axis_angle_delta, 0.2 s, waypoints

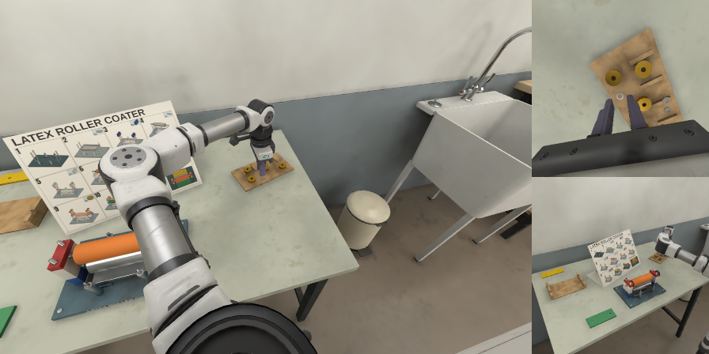R 792 -153 54, 1 0 -100, 100 4 1, 24. Base. Head -15 45. Camera 248 -22 579, 68 -19 -71, -27 -96 0

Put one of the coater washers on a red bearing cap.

position: -0.2 -0.4 -1.5
base: 0.0 0.0 0.0
